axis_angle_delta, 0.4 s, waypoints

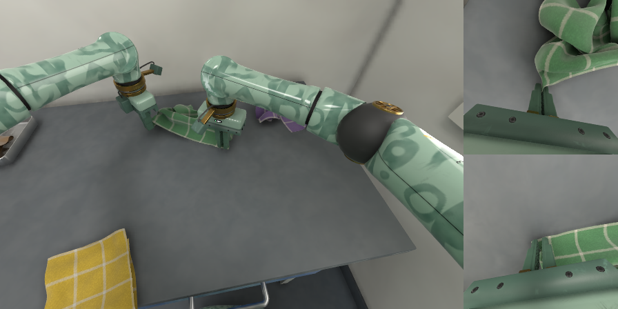R 550 23 874, 0 0 -100, 35 94 1, 8. L 606 244 892, 0 1 -100, -70 -71 0, 2. Base. Head 0 52. Camera 158 0 1323, 62 0 -79, 0 -100 0

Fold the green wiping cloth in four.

right position: 0.1 0.4 1.1; gripper: 4.3
left position: -0.4 -1.2 -0.2; rotation: 0.01 0.02 1.00 4.8; gripper: 0.0
base: 0.0 0.0 0.0
head: 0.1 0.0
